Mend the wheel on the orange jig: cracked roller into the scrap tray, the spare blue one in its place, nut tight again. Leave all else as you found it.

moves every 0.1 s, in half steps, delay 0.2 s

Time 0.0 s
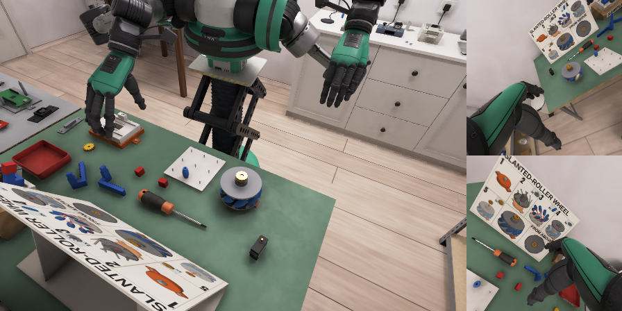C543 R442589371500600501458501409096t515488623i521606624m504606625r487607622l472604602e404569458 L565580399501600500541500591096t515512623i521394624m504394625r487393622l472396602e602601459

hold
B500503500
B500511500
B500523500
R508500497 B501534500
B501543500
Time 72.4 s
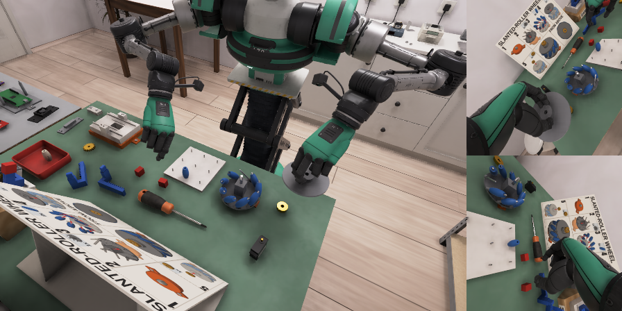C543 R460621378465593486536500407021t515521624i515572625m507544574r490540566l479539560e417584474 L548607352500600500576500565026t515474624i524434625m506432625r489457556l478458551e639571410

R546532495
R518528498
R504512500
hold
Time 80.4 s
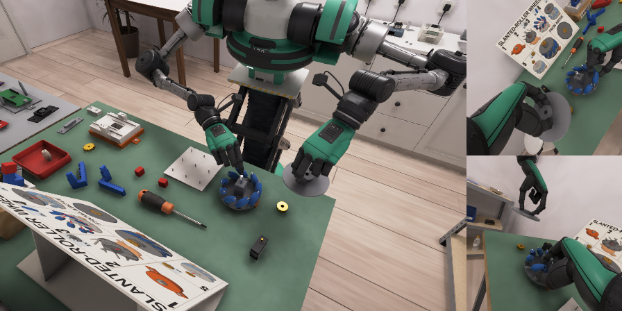C543 R510632374539584462526451417005t515532624i516559625m507545562r490543556l478542551e430610477 L548607352500600500576500565026t515474624i524434625m506432625r489457556l478458551e639571410

R508508497
R508508497
R506506499
hold
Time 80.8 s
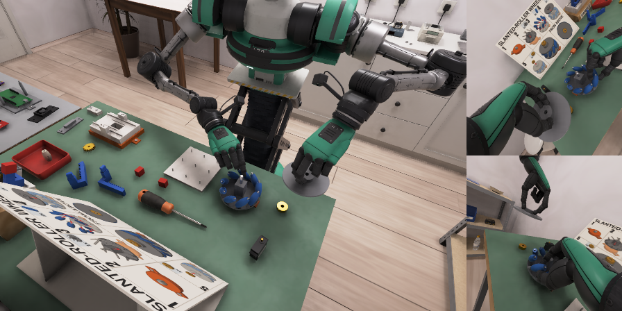C543 R512634374539584462526451417005t515532624i516559625m507545562r490543556l478542551e432612477 L548607352500600500576500565026t515474624i524434625m506432625r489457556l478458551e639571410

Rt502511497
hold
hold
Rt501506498i501494498
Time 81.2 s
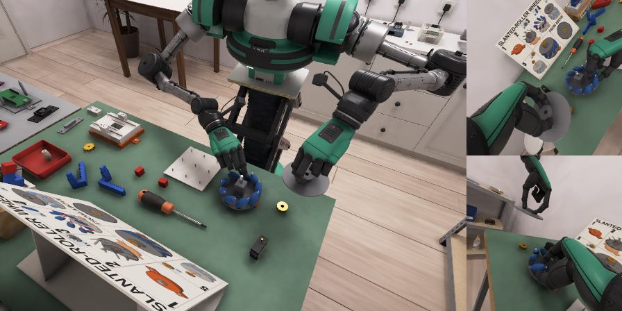C543 R512634374539584462526451417005t516532624i516559625m507545562r490543556l478542551e432612477 L548607352500600500576500565026t515474624i524434625m506432625r489457556l478458551e639571410

Rt499500500i500499500
Rt500499500i500501500
Rt500498500i500501500
Rt500498500i500502500
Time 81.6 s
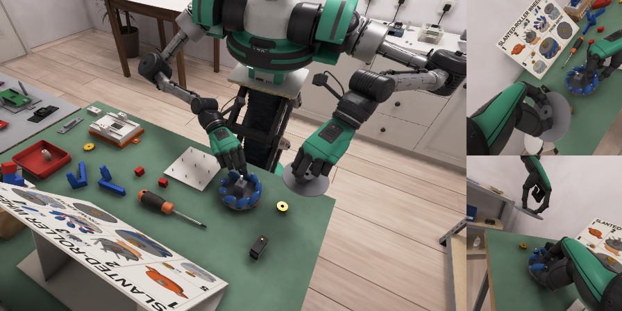C543 R512634374539584462526451417007t515531624i516561626m507545562r490543556l478542551e432612477 L548607352500600500576500565026t515474624i524434625m506432625r489457556l478458551e639571410

Rt500497500i500502500
Rt500496500i500507499m500499504r500500503l500499503
Ri500505499m500500505r500499504
Rm499500506r500498507l501498506
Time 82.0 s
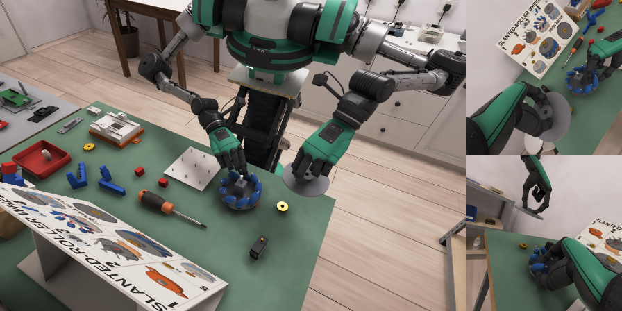C543 R512634374539584462526451417012t515528624i516565625m507545563r490542557l478541552e432612477 L548607352500600500576500565026t515474624i524434625m506432625r489457556l478458551e639571410

Rm499500506
R492490501r500500503l500500503 L486500504
R479476506i499500501m500500502r500500502l500500502 L461502510
R467458510t500499501m500500502r500500502 L432506518e462520462
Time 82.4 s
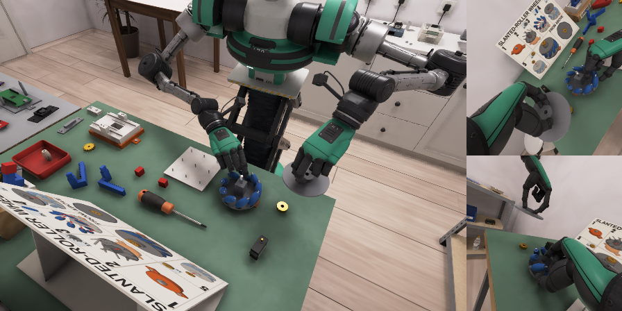C543 R512634374539584462526451417015t515526624i516568625m506545571r490541563l479539557e432612477 L548607352500600500576500565026t515474624i524434625m506432625r489457556l478458551e638572409

R467444510 L410508526e442528450
R463432512504502502500r500500501l501500501 L399506530
R458426519509506507500m500500501 L395508530
R447432528515512512500 L402508527
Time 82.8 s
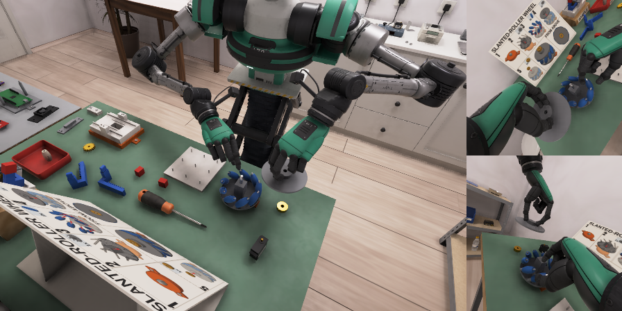C543 R505623376538585463525452416016t515525625i515569626m506544573r490541565l479539559e426605478 L531609356500600500576500565026t515474624i524434625m506432625r489457556l478458551e628578400

R440452535522516516500m500499501 L414514526
R434468540526518517500 L438520519
R434474540526518517500m500500501e471448513 L467532510
R434474540526518517500 L490532503
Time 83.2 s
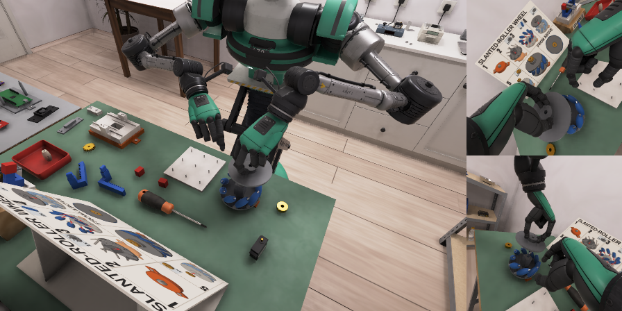C543 R493613383526592471520466408016t515525625i515568626m506543574r490541566l479539559e419596481 L513612361501600500576500565026t515474624i524434625m506432625r489457556l478458551e613584392

R434474538526520519500
R434476538528520519500
R432476538528518519500 Li499509498m500511496
R439478533524516517500
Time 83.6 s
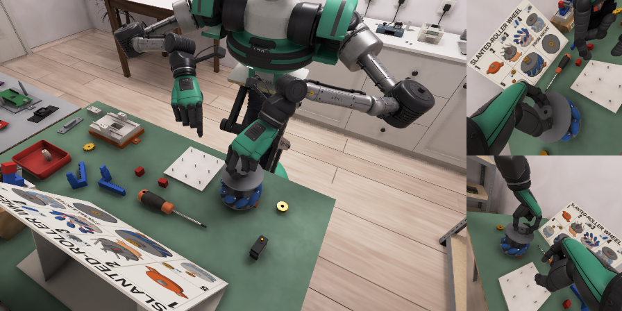C543 R477607392509599488509487401016t515525625i515568626m506544574r490541566l479539559e414586483 L512616361500600500576500565026t515474624i524434625m506432625r489457556l478458551e612585393

R451482526520514514500
R468488518513510509500
hold
hold
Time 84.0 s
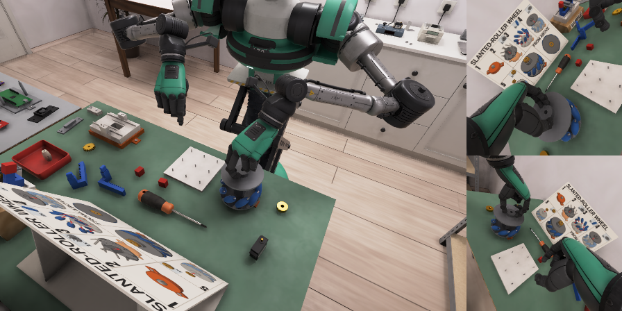C543 R468604397501600499501499400016t515525625i515568626m506544574r490541566l479539559e413581484 L512616361500600500576500565026t515474624i524434625m507432625r489457556l478458551e612585393

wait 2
R500500500
L498502502
L496504502
L496508502
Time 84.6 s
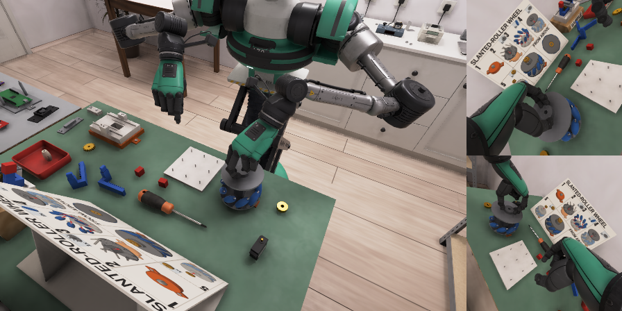C543 R467604398501600499501499400016t515525625i515568626m506544574r490541566l479539559e413581484 L512616361500600500576500565026t515474624i524434625m507432625r489457556l478458551e612585393

L498510500
L500512500
L500510500
L500510500
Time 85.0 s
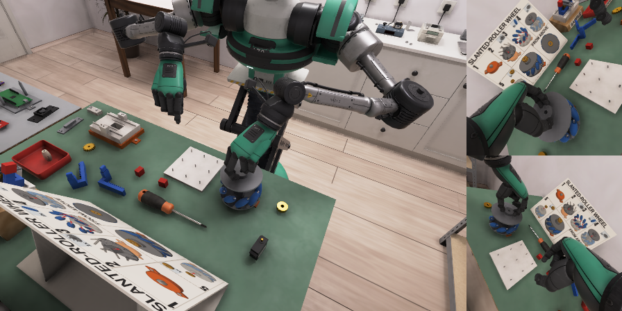C543 R467604398501600499501499400016t515525625i515568626m506544574r490541566l479539559e413581484 L511619361500600500576500565026t515474624i524434625m507432625r489457556l478458551e612586393

L500510502
L500512502
L500512502
L500512500
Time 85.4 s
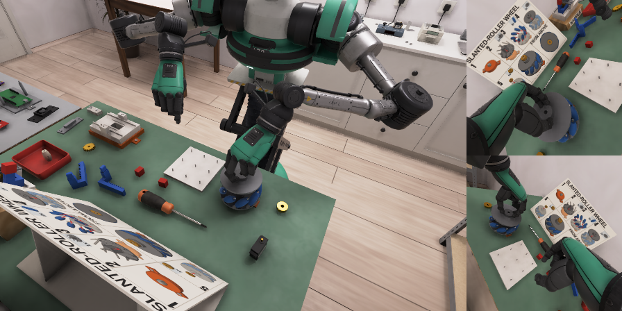C543 R467604398501600499501499400016t515525625i515568626m506544574r490541566l479539559e413581484 L512621361500600500576500565026t515474624i524434625m507432625r489457556l478458551e612587393

L500510500
L500510500
L500510502
L500512502
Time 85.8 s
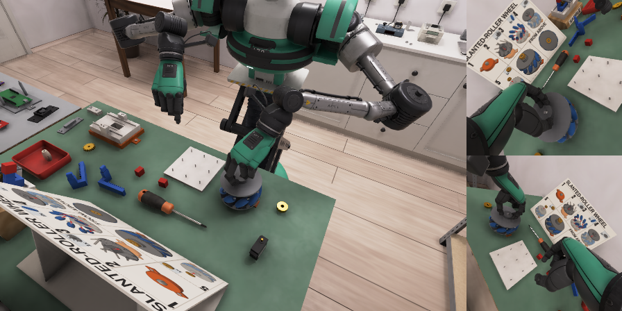C543 R467604398501600499501499400016t515525625i515568626m506544574r490541566l479539559e413581484 L512623361500600500576500565026t515474624i524434625m507432625r489457556l478458551e612588394

L500512502t503481495
L500508500
hold
hold
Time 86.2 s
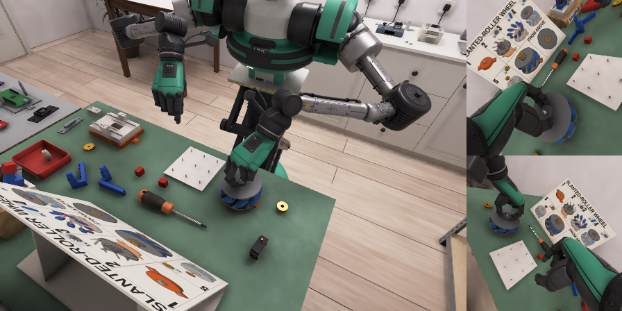C543 R467604398501600499501499400016t515525625i515568626m506544574r490541566l479539559e413581484 L512625361500600500576500565026t515474624i524434625m507432625r489457556l478458551e613589394

L500500502t501490498i499504499m500505498
L500496502t499500500i500501500m500501500
Lt500501500i500499500m500499500
L498494500t500501500i500498500m500499500
L500494500t501501500i500498500m500498500
L500492500t501502500i500497500m500498500
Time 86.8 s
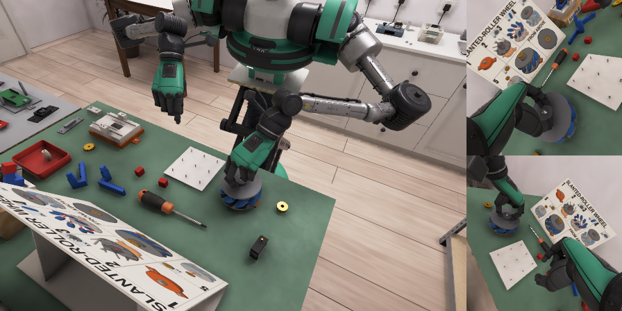C543 R467604398501600499501499400016t515525625i515568626m506544574r490541566l479539559e413581484 L512625361500600500576500565030t514476625i524432626m507430625r489457556l478458551e613588394

Lt500508500i500491500m500492500r500500503l500501503
Lr500501504
Lm500496500r500502507l501502506
Ll501501503
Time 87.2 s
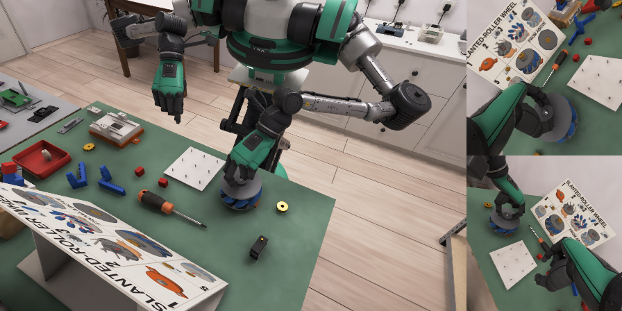C543 R467604398501600499501499400016t515525625i515568626m506544574r490541566l479539559e413581484 L511624361500600500576500565041t515481625i524426626m507424625r489458558l478459552e612588394

L500496500i499499500m499500500r500500503l500500503
L502476500r500500502l500500502
L508456495500498500500t500498500i500501500r500500503l501501503e503478494
L535460486500494500500m500501500r500500502l501500501
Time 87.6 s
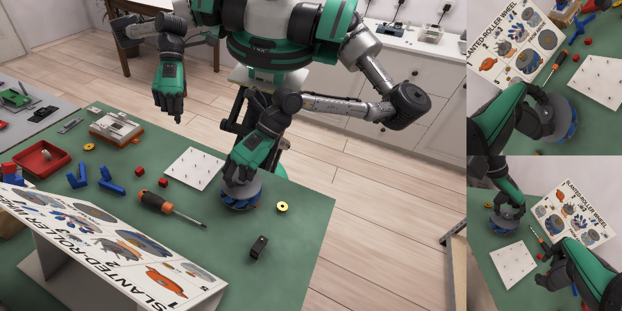C543 R467604398501600499501499400016t515525625i515568626m506544574r490541566l479539559e413581484 L512622361500600500576500565047t515484625i523422626m506422625r490459564l478460558e612588393

L566478476500488500500l501500501
L591496470502484500500
L601508465502482500500m500501500
L597528467500482500500
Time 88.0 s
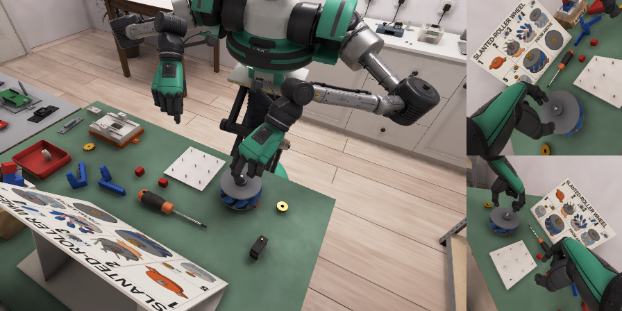C543 R467604398501600499501499400016t515525625i515568626m506544574r490541566l479539559e413581484 L520617358500600500572500569044t515483625i524423626m506423625r490459566l479460559e621583397

L583546472500486500500
L551556484500492500500
L519556494
L502538500
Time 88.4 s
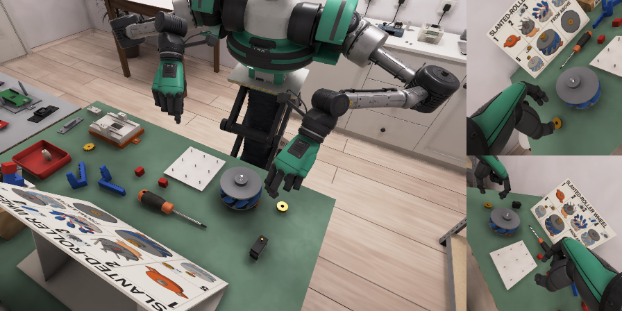C543 R467604398501600499501499400016t515525625i515568626m506544574r490541566l479539559e413581484 L539623352500600500564500577044t515482625i524423626m506424625r490459566l479461559e633579405

hold
hold
hold
hold
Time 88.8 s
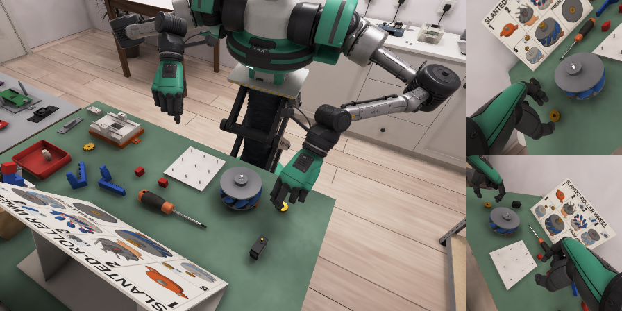C543 R467604398501600499501499400016t515525625i515568626m506544574r490541566l479539559e413581484 L540630352500600500564500577044t515482625i524423626m506424625r490459566l479461559e633580405

hold
hold
L500518500t500499500i500501500m500501500
L502536500
L502542500
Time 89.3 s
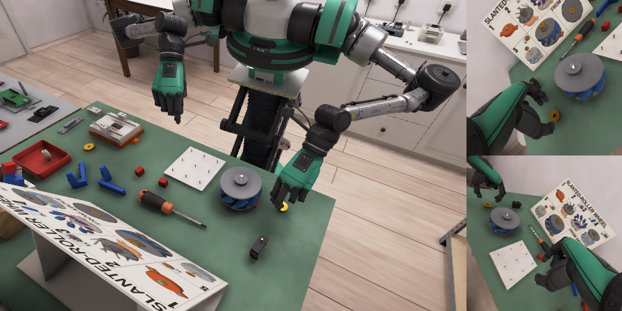C543 R467604398501600499501499400016t515525625i515568626m506544574r490541566l479539559e413581484 L540631352500600500564500577043t515482625i524424626m506424625r490459566l479461559e633581406

L502536500
L500532500
L500528502
L500516502
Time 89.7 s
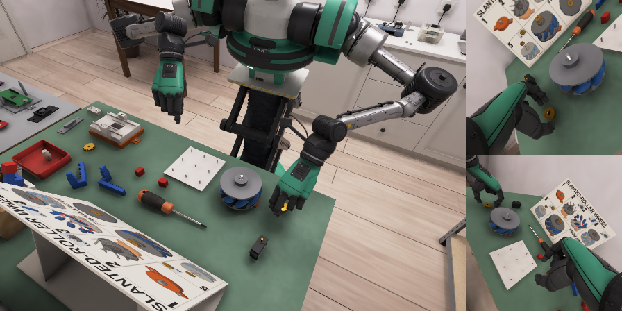C543 R467604398501600499501499400016t515525625i515568626m506544574r490541566l479539559e413581484 L540639351500600500564500577042t515482625i524424626m506425625r490459566l479461559e632583406

hold
L502500500
Lt500497500i500504500m500503500
Lt500495500i500506500m500505500
Lt500495500i500506500m500505500
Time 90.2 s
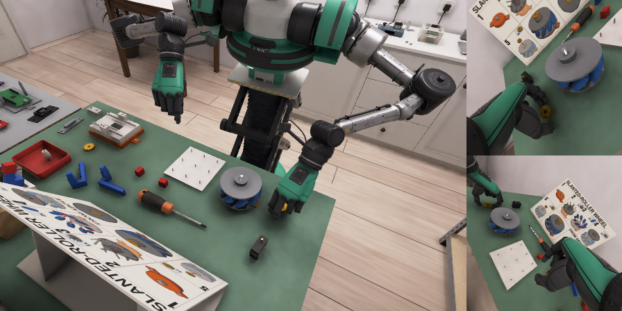C543 R467604398501600499501499400016t515525625i515568626m506544574r490541566l479539559e413581484 L540641352500600500564500577042t515482625i524425626m506425625r490459566l479461559e632584406

Lt500495500i500506500m500505500
Lt500495500i500506500m500505500
Lt500495500i500506500m500505500
Lt500495500i500507500m500505500
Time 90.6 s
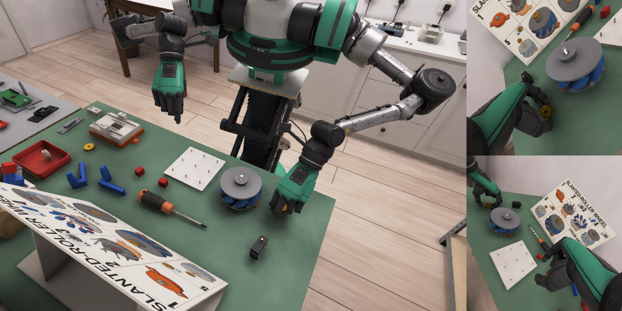C543 R467604398501600499501499400016t515525625i515568626m506544574r490541566l479539559e413581484 L540641352500600500564500577029t515476625i524432626m506431625r490459566l479461559e632584406

Lt500498499i499503499m500501500
Lt501490497i499505498m500503498r500500499l500500499
Lt502482495i498508497m500506497r500500497l500500497
Lt502478494i498510497m500508497
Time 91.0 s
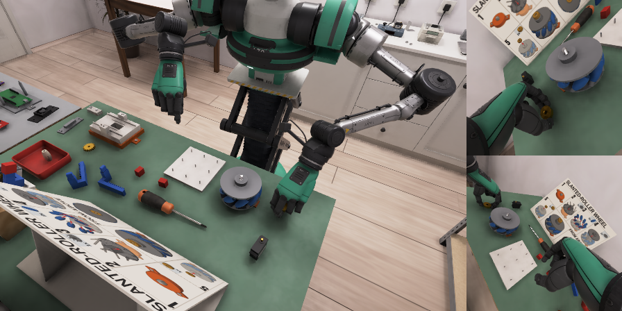C543 R467604398501600499501499400016t515525625i515568626m506544574r490541566l479539559e413581484 L540641352500600500564500577025t515475625i524436626m506434626r490459566l479461559e632584406

Li498511497r500500497l501500497
Lm500509497r500500497
Ll501499498
Lr500499497l500500498
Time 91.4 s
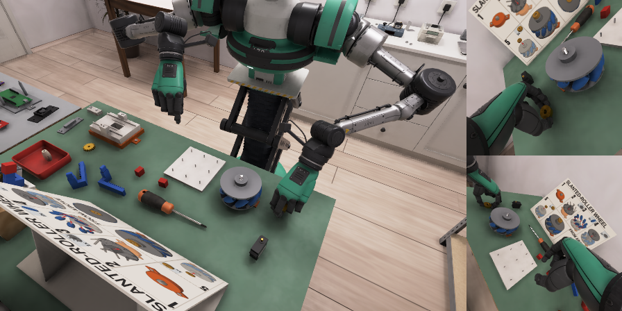C543 R467604398501600499501499400016t515525625i515568626m506544574r490541566l479539559e413581484 L540641352500600500564500577022t515472624i524436626m506434625r490459562l479460556e632584406

L500494500
L500472500r500499497l500500498e502484496
L500444498
L498416498
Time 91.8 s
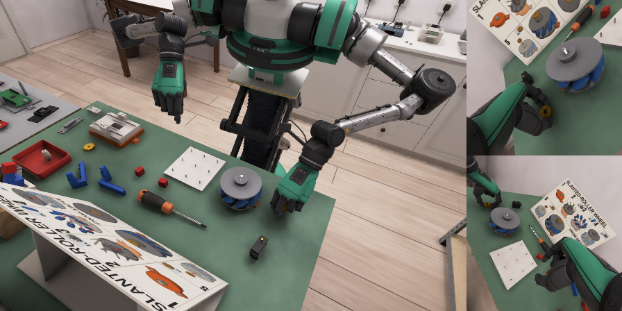C543 R467604398501600499501499400016t515525625i515568626m506544574r490541566l479539559e413581484 L540640352500600500564500577022t515472624i524436626m506435625r490459559l479460554e633582406

L496402500500498500500r500499498l500499499
L483402506500490498500
L467416512502480498500
L451448516502472500500
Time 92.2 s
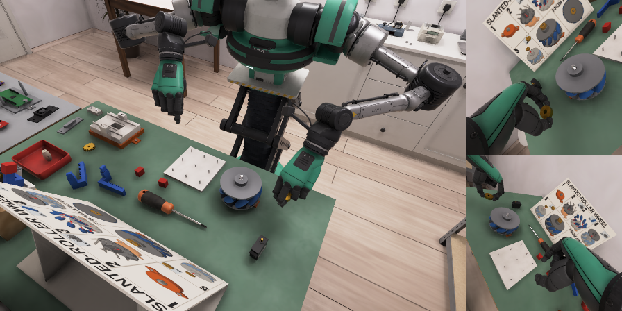C543 R467604398501600499501499400016t515525625i515568626m506544574r490541566l479539559e413581484 L540623352500600500563500578022t515472624i524436626m506435625r490458557l478459552e632578404

L444478518500466500500
L440496521500464500500
L440498521500464500500
L440500521500464498500e417520463
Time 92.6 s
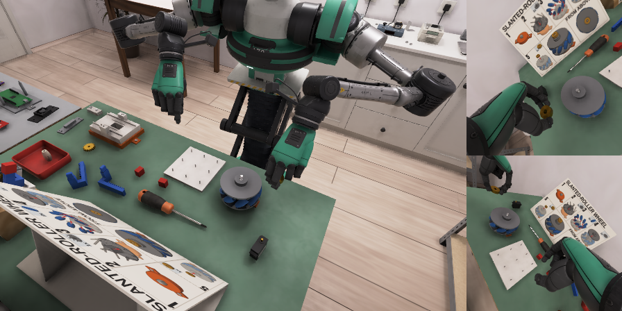C543 R467604398500600499501499400016t515525625i515568626m506544574r490541566l479539559e413581484 L530614355500600500545500589022t515472624i524436626m506435625r490458556l478459551e621583396

L440500521500464498500e414516467
L444500518498466498500e414514473
L450502518500470500500e423514480
L465514514500478500500e449512490
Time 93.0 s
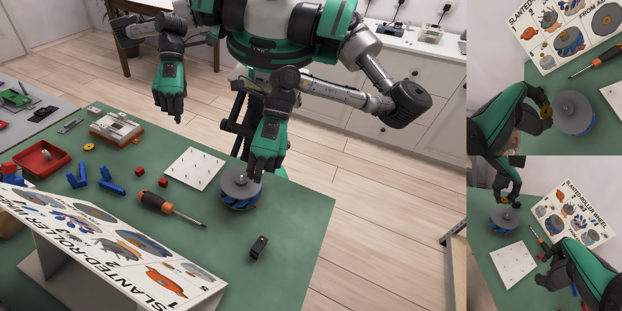C543 R467604398500600499501499400016t515525625i515568626m506544574r490541566l479539559e413581484 L518614359500600500521500598022t515472624i524436626m506435625r490458556l478459551e604586390

L481522508500488500500
L494518503
hold
hold
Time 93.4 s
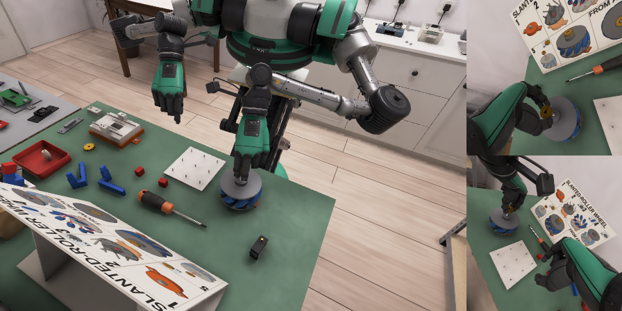C543 R467604398501600499501499400016t515525625i515568626m506544574r490541566l479539559e413581484 L511618361500600501507499600022t515472624i524436626m506435625r490458556l478459551e596589388

hold
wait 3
L500504500498500500500
L500508500
L502510502
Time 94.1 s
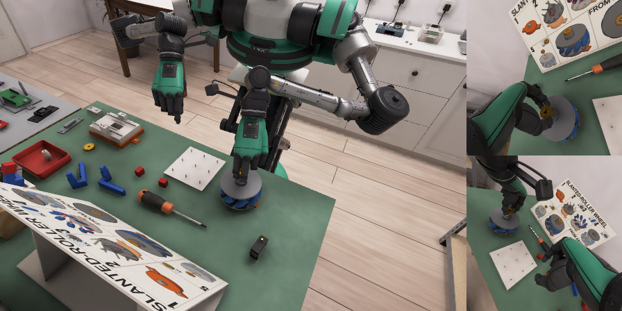C543 R467604398501600499501499400016t515525625i515568626m506544574r490541566l479539559e413581484 L511618361500600500508500600022t515472624i524436626m506435625r490458556l478459551e597589389

L502508500
L500508500
L500508500
hold
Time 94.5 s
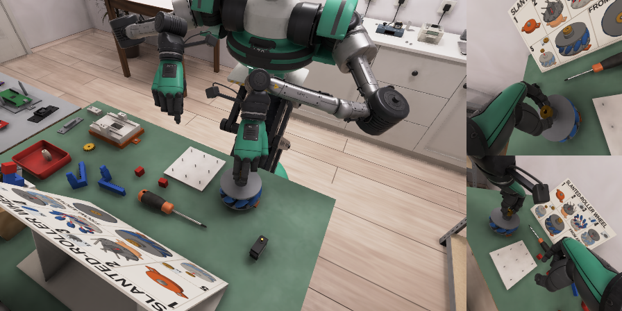C543 R467604398501600499501499400016t515525625i515568626m506544574r490541566l479539559e413581484 L512620361500600500508500600022t515472624i524436626m506435625r490458556l478459551e597590389

Lt504480494l500499499
hold
hold
hold
L498500502500524500500
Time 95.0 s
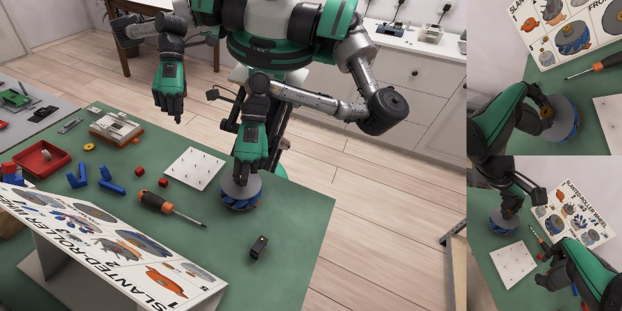C543 R467604398501600499501499400016t515525625i515568626m506544574r490541566l479539559e413581484 L512621361500600500507500600022t515472624i524436626m506435625r490457556l478458551e597590389

L500500502500552500500
L500500502500582500500
L500500502502602500500
L500500502502612500500
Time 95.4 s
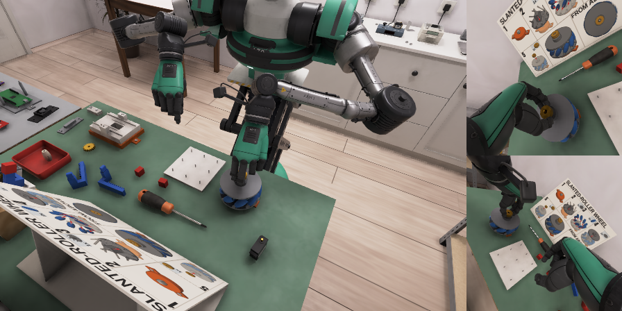C543 R467604398501600499501499400016t515525625i515568626m506544574r490541566l479539559e413581484 L512621361501600499539500592022t516472624i524436626m506435625r490457556l478458551e605588391

L502500500500612502500
L502500500500610502500
L500502498500610502500t501480494r500499500
L500502498500610500500
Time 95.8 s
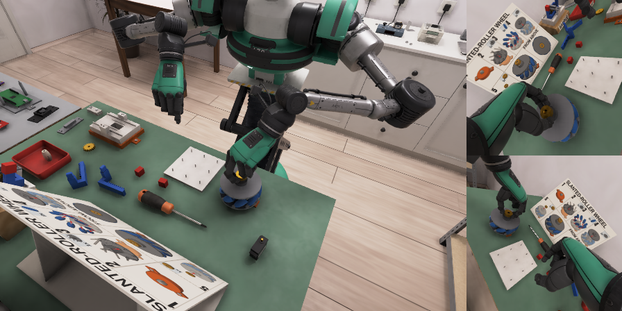C543 R467604398501600499501499400016t515525625i515568626m506544574r490541566l479539559e413581484 L512621361501600499593499537022t517473624i524436626m506435625r490457556l478458551e613585393

L500502498500612500500
L498502500500614500500e422500473
L498502500502616500500
L500502500500616498500t499480494
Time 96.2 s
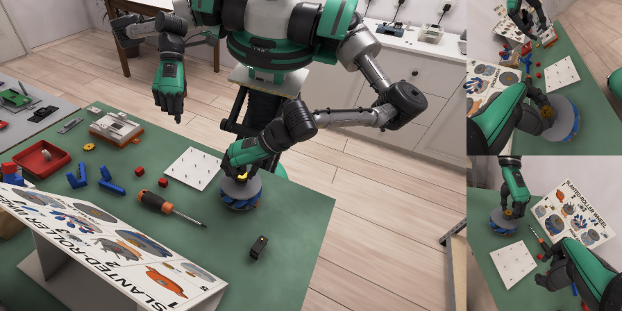C543 R467604398500600499501499400016t515525625i515568626m506544574r490541566l479539559e413581484 L512621361500600499587500451022t517473625i524436626m506436625r490457556l478458551e603586389

L500502500500612498500t499484495i499509497m499506497
L498502500500596496500t499494499i500503499m500502499
L498502500500572496500t500501500i500499500m500499500
L500502500500522496500t500501500
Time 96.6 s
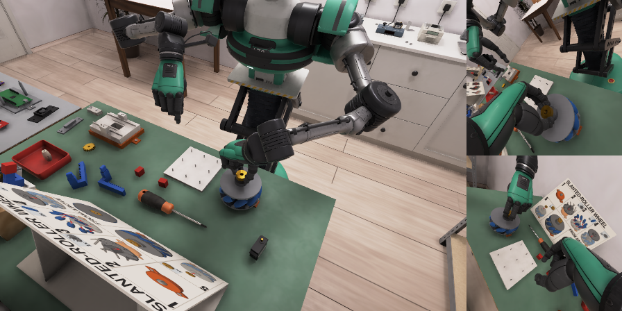C543 R467604398500600499501499400016t515525625i515568626m506544574r490541566l479539559e413581484 L512621361499600500533500406023t518474625i524435626m506435625r490457556l478458550e583583385

L500502500500472498500t499501500i499498500m500498500e526500501
L502500500500426498500t499501500i499498500m500497500
L502498500500404500500t499504500i500494500m500495501r500501501l500500501
L504498500500416500500t498505499i500494499m500495500r500502503l501502504
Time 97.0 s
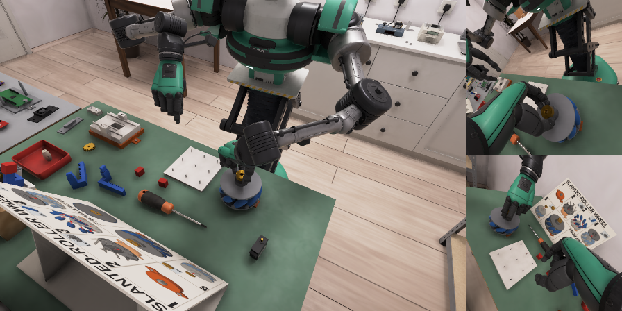C543 R467604397501600499501499400016t515525625i515568626m506544574r490541566l479539559e413581484 L511621361500600500549500413028t517476625i524433626m506433625r490457556l478458550e586583385

L502498502500440502500t498503499m500496500r500503505l501503504
L500500502500456502500t498500500i500499500r500502506l500501503
L500500500500462500500r500500504l500500502
L500500500500464500500r500500504e533496506
